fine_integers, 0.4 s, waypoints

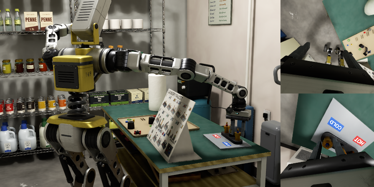R 274 -726 62, 0 0 -100, 14 99 0, 38. L 511 264 410, 0 0 -100, 2 -100 0, 110. Base. Camera -1357 -988 581, 88 43 -19, 44 -90 -2
27423,-72624,6242,2153,31298,-3,3786,51124,26377,40978,31411,382,12,11000,0,0,0

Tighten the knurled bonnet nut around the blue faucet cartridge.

27421,-72735,6330,-11631,29140,-59,3785,51106,26394,40942,31412,381,10,11000,5,1,-1
